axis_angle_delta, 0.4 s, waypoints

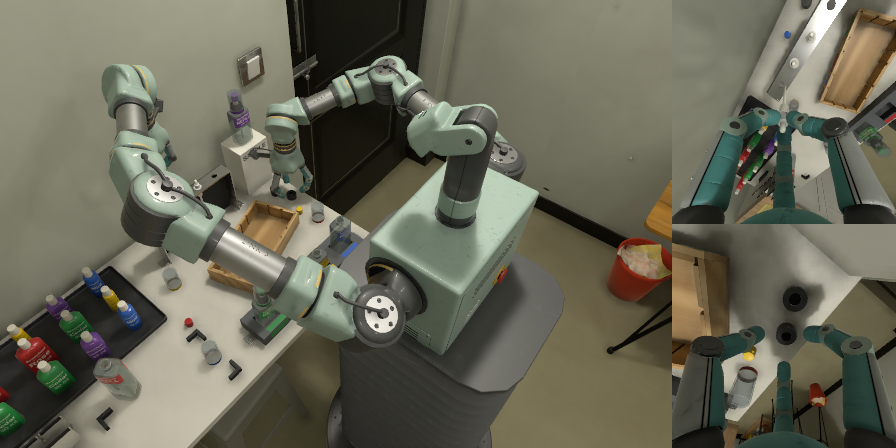R 564 -119 945, 0 0 -100, 3 -100 0, 51, tips 0 -33 147, 29 17 146, -29 17 147. L 634 208 1209, 18 0 -98, -46 -88 -9, 7, tips 0 11 146, 12 -6 146, -9 -5 146. Base. Camera -178 548 1958, 42 -49 -77, -77 -64 -2

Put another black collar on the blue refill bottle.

right position: 0.0 -0.1 0.0; rotation: 0.72 0.68 -0.15 0.1; gripper: 5.1; thumb: 0.0 0.0 0.0; index: 0.0 0.0 0.0; middle: 0.0 0.0 0.0
left position: -12.3 -10.7 2.2; rotation: -0.01 1.00 0.00 4.0; gripper: 0.0; thumb: 0.0 -1.2 -0.6; index: -1.6 0.9 -1.0; middle: 1.5 0.9 -1.0
base: 0.0 0.0 0.0
